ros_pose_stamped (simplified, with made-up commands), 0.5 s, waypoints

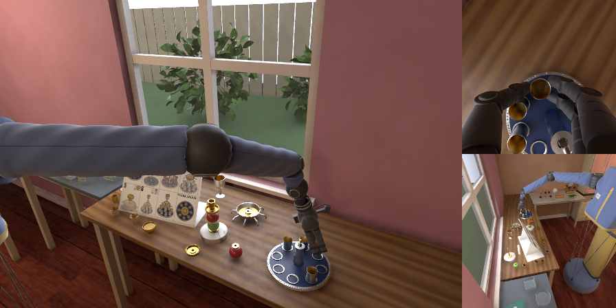R 841 -856 77, 15 -32 -94, -89 -45 1, 28, tips 0 -26 177, 15 25 178, -15 25 178. Base. Camera -63 -1069 898, 75 49 -44, 53 -85 -4
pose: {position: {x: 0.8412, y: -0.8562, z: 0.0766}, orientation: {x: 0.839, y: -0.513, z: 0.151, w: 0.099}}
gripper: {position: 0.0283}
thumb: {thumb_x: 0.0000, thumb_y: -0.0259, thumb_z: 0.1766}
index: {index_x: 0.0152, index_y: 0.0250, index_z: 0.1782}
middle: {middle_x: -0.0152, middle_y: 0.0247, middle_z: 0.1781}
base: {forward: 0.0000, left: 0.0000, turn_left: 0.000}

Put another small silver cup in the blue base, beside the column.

pose: {position: {x: 0.8404, y: -0.8553, z: 0.0596}, orientation: {x: 0.841, y: -0.514, z: 0.139, w: 0.093}}
gripper: {position: 0.0135}
thumb: {thumb_x: 0.0000, thumb_y: -0.0228, thumb_z: 0.1758}
index: {index_x: 0.0152, index_y: 0.0214, index_z: 0.1772}
middle: {middle_x: -0.0152, middle_y: 0.0225, middle_z: 0.1772}
